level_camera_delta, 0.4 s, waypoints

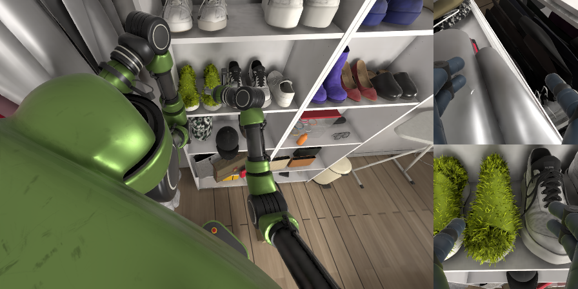R 16 436 575, -8 45 89, 99 -4 11, 98, tips 0 -58 146, 12 57 147, -12 57 147. L -283 312 281, -51 80 -32, -17 -46 -87, 95, tips 0 57 146, 12 -55 147, -12 -55 147. Camera 1808, 0 84 54, 100 0 0

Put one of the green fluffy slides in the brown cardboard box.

R474504518505503505501t500499501i500500500m500500500 L499500499500500500501t500501500i500500500m500500500
